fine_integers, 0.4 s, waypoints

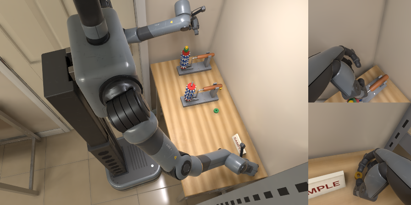R 594 -382 -1, 19 39 -90, 72 -68 -14, 6, tips 17 30 108, 25 61 109, 6 44 75, -13 40 67. L 566 315 300, 35 -35 -87, -33 -91 23, 17, tips 17 -23 108, 26 -69 109, 6 -44 75, -13 -40 66. Base. Camera 72 -495 1129, 13 47 -87, 95 -30 -2
59365,-38240,-109,-25959,-10764,-4835,577,1723,3003,10763,2522,6085,10850,560,4376,7459,-1309,4020,6710,56575,31460,29960,27463,-4036,5934,1651,1750,-2334,10758,2598,-6893,10880,560,-4378,7502,-1310,-4011,6615,0,0,0

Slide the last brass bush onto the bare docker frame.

59105,-37797,2407,-25956,-10753,-4812,216,1824,3291,10606,2522,5785,10700,560,4381,7050,-1311,4023,6359,56597,31463,29952,27464,-4035,5931,1665,1735,-2301,10765,2651,-6897,10883,560,-4380,7513,-1328,-4009,6626,-9,0,-3
